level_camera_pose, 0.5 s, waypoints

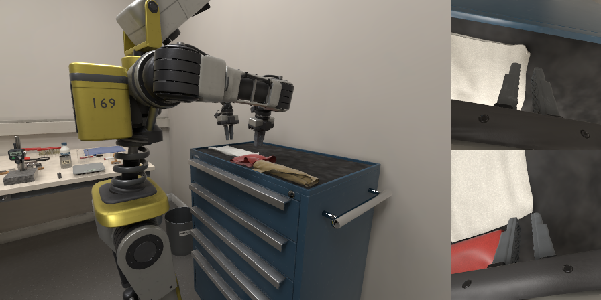R 150 162 955, -6 97 24, 83 -8 55, 16. L 24 167 1157, 10 99 -14, 85 -1 53, 16. Base. Camera 614, 0 20 98, 100 0 0
R538540489494597524583492555016 L506542539510599486585499553016 B500500500

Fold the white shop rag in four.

R550527454495599513581496559016 L499539534506599490600493497016
